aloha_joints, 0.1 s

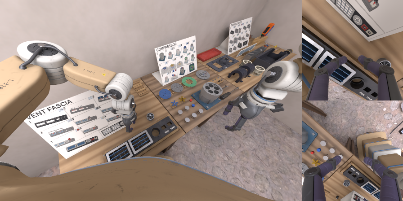R joints 123 48 -119 133 -73 13 3, 298 -303 250, 0 0 -100, -98 21 0, 50, tips 0 -34 146, 0 33 146. L joints 88 11 -113 109 -69 -10 -4, 301 127 95, 0 0 -100, 99 -17 0, 24, tips 0 21 146, 0 -20 147. Torso joints 606. Base. Camera 91 4 646, 58 5 -81, 8 -100 0
[1.535, 0.194, -1.969, 1.894, -1.199, -0.167, -0.064, 0.19, 0.000, 0.021, 0.146, 0.000, -0.020, 0.147, 2.155, 0.845, -2.074, 2.320, -1.274, 0.235, 0.054, 0.40, 0.000, -0.034, 0.146, 0.000, 0.033, 0.146, 0.606, 0.000, 0.000, 0.000]

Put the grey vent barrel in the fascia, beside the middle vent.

[1.536, 0.194, -1.969, 1.897, -1.199, -0.169, -0.063, 0.19, 0.000, 0.020, 0.146, 0.000, -0.020, 0.147, 2.155, 0.844, -2.073, 2.322, -1.274, 0.236, 0.056, 0.40, 0.000, -0.034, 0.146, 0.000, 0.033, 0.146, 0.606, 0.009, -0.012, -0.114]
